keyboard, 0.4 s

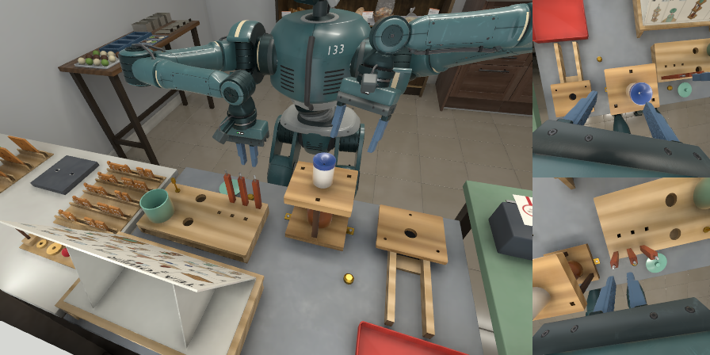R -82 473 562, 0 100 0, -94 0 34, 21. L 167 372 496, -22 95 -22, -77 -3 64, 81. Base. Camera 1418, -5 69 72, 100 7 0

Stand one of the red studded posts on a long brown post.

R> d8 f11 s10 z6 L> d51 f35 s18 i6 q7 l4 z6
